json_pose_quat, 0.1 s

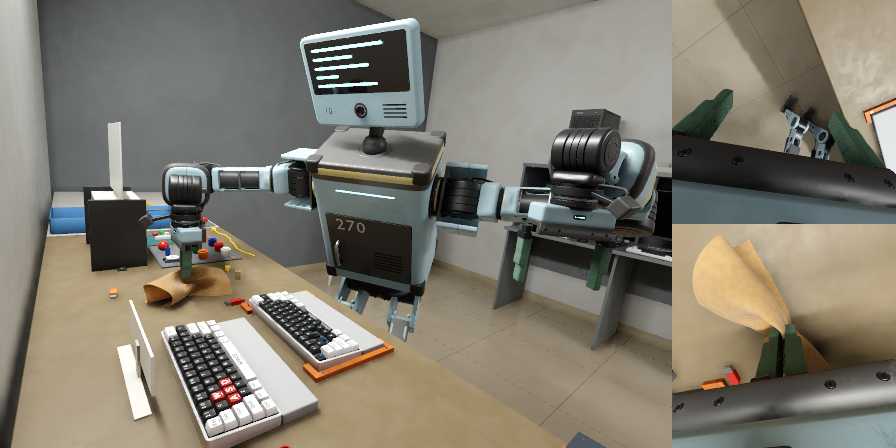R 454 -348 56, 0 0 -100, -48 -87 0, 5. L 401 432 208, 1 0 -100, 34 -94 0, 110. Base. Camera 1053 303 375, -90 -39 -20, -41 91 9
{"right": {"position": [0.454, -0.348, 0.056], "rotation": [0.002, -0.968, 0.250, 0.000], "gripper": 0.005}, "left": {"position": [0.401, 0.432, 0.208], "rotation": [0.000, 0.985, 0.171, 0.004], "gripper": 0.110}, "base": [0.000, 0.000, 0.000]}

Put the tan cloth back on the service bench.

{"right": {"position": [0.441, -0.370, 0.032], "rotation": [0.002, -0.968, 0.251, 0.000], "gripper": 0.000}, "left": {"position": [0.401, 0.432, 0.209]}}
